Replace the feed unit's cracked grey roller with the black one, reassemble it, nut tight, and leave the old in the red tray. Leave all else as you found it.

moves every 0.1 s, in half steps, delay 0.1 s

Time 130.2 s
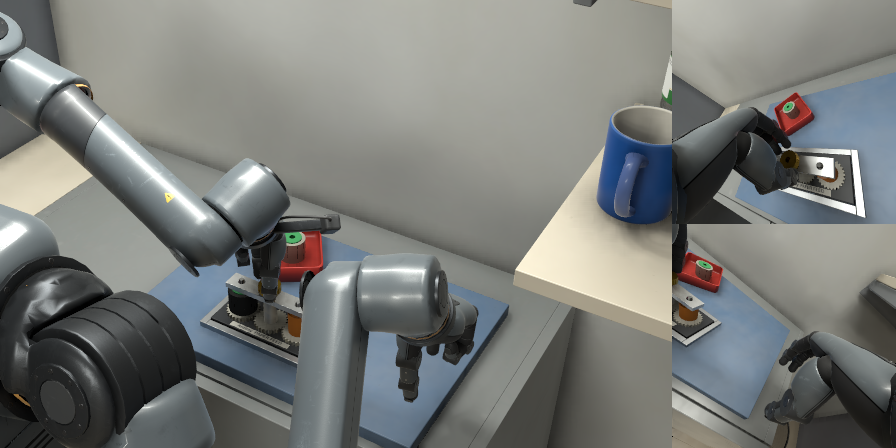C536 R528695446500600501551499586060t517509624i527585625m506585625r487540567e490690351 L479698488501600499517499401031t517477624i526429625m506430624r487460567e401627496

L500500500
hold
hold
L500500500500506500500t500497500i500504500m500502501
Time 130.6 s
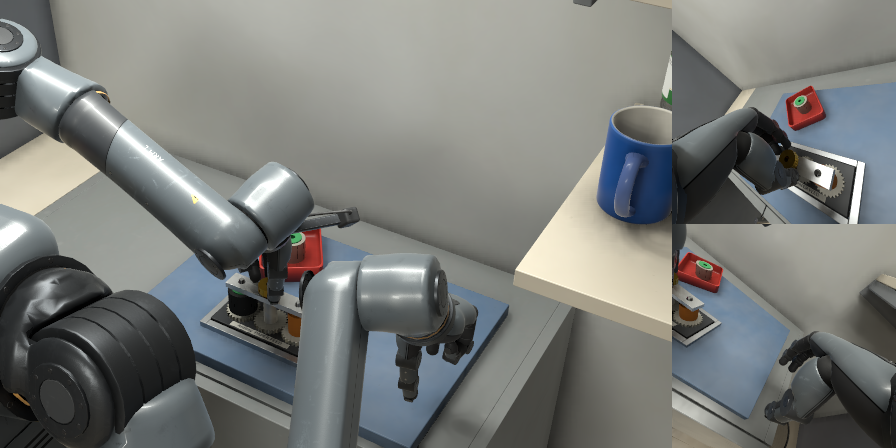C536 R528695447500600500551499586060t517509624i527585625m506585625r487540567e489690351 L479699488500600500533500405031t517477624i526429625m506430624r487460567e405628494

L502500499500512500500t500492500i499510500m500508501
L500500500500524500500t500488500m500512500
L500500500500536500500t500492498i500504498m500503498r500500499
L498500501500548500500t502480493i499509496m500504496r500500497
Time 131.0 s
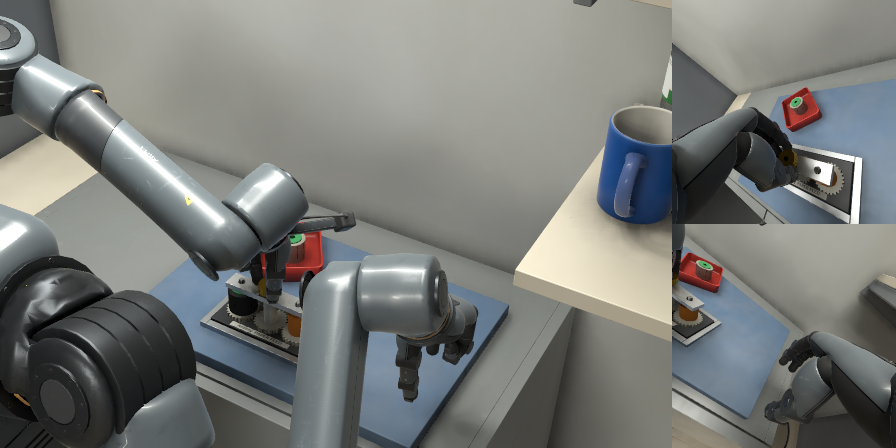C536 R528695447500600501551499586060t517509624i527585625m506585625r487540567e489690351 L480699488500600500523500403021t517473624i525435626m506436625r487460567e404627495

L498500501500556500500t503471488i499514494m500508494
L498498501500560500500t503471488i499516494m500510495r500500497e458476521
L498498501500560500500t504470487i499518493m500511495r500500497
L499498503500562500500r500500497
